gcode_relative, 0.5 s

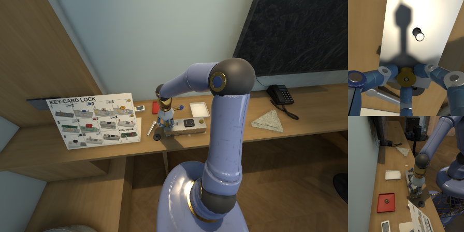R 454 129 81, 1 -1 -100, -95 30 -1, 27, tips 0 -21 147, 19 11 147, -19 11 147. Camera 16 142 701, 62 -8 -78, -12 -99 0

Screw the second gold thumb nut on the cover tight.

G91 G1 X0.0 Y-0.1 Z0.6 A0.0 B0.1 C-1.7 S7.1
M100 (thumb) 0.0 6.9 -2.6
M100 (index) -8.2 -3.9 -4.0
M100 (middle) 8.4 -4.5 -3.5
